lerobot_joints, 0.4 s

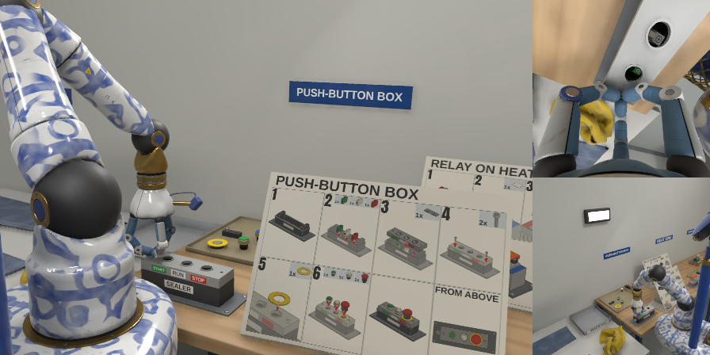R joints -67 39 -65 130 53 45 157, 390 75 66, -1 -1 -100, -98 22 1, 5, tips 0 -11 132, 9 5 132, -9 4 132. Torso joints 581. Base. Camera -470 -409 468, 94 26 -23, 28 -96 3
{"j1.pos": -67.0, "j2.pos": 39.4, "j3.pos": -64.5, "j4.pos": 130.4, "j5.pos": 53.3, "j6.pos": 45.2, "j7.pos": 157.3, "grip.pos": 3, "thumb_x.pos": 0.0, "thumb_y.pos": -10.7, "thumb_z.pos": 132.4, "index_x.pos": 9.2, "index_y.pos": 4.9, "index_z.pos": 131.7, "middle_x.pos": -8.8, "middle_y.pos": 4.3, "middle_z.pos": 132.0, "t1.pos": 581.2, "forward.pos": 0.0, "left.pos": 0.0, "turn_left.pos": 0.0}

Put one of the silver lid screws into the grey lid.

{"j1.pos": -58.2, "j2.pos": 31.3, "j3.pos": -52.5, "j4.pos": 130.7, "j5.pos": 42.3, "j6.pos": 37.7, "j7.pos": 116.1, "grip.pos": 10, "thumb_x.pos": 0.0, "thumb_y.pos": -15.1, "thumb_z.pos": 132.3, "index_x.pos": 12.7, "index_y.pos": 6.9, "index_z.pos": 131.8, "middle_x.pos": -12.4, "middle_y.pos": 6.4, "middle_z.pos": 132.1, "t1.pos": 581.4, "forward.pos": 0.0, "left.pos": 0.1, "turn_left.pos": 0.0}
